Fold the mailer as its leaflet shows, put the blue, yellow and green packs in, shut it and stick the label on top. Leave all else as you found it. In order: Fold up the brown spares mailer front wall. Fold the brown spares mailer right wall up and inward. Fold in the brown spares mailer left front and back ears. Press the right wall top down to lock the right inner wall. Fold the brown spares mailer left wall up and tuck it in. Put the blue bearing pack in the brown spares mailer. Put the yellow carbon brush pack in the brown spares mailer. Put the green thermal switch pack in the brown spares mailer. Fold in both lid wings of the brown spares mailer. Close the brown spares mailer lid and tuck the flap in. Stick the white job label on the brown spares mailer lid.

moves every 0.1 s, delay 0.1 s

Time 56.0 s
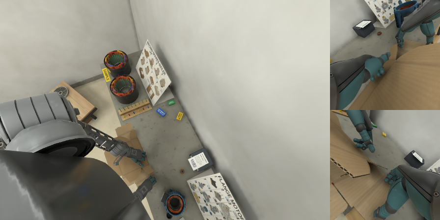C569 R473759221501600501572498569081t515499624i521594625m504595626r488595622e489641156 L452755260482597484402482505000t565404580i522428601m505422609r487431601e396627292 E555569

Rm501500500 L499501499m500501500
L500500500500500500500m500501499
Lm500501499
Rm500499500 Lm500501499
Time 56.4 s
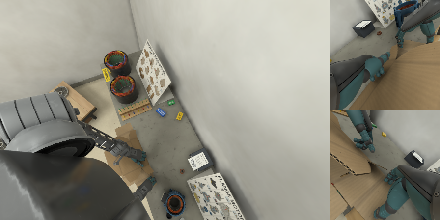C569 R473759221501600501572498569081t515499624i521594625m504595625r488595622e489641156 L452755260482597484402483505000t565404580i522428601m505423608r487431601e396627292 E555569

Lm500502500
Rm499499500 Li500497502m500498502r500496502
R499502500m499499500 Li501492504m500492504r500491505
R500503500 Lm500490504
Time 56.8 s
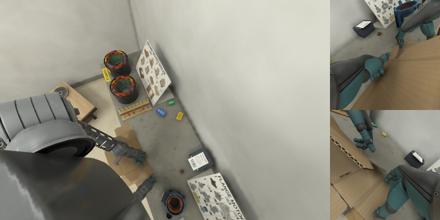C569 R473759221501600501572498570081t515499624i521594625m505595625r488595622e489641156 L452754260482597484402483505000t565404580i522427602m505424607r487430602e396627292 E555569

R500504499 L497497498499500504500i501493502m501490504
R500506499 L490491498499501508500i500496501m501493503
Rm500499501 L481480497500501508500
Rt501502500 L473468492500501506500i500501500m500501500
